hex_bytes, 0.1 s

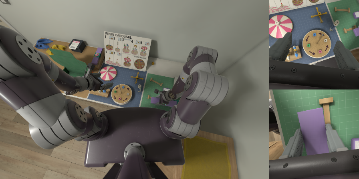R 185 818 278, -31 94 11, 18 -5 98, 50. L -181 566 325, 41 73 54, 78 3 -63, 94. Base. Camera 889, 0 91 42, 100 0 0

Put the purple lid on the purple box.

7148B17C97B381380B7C9805802804800800800000800800800
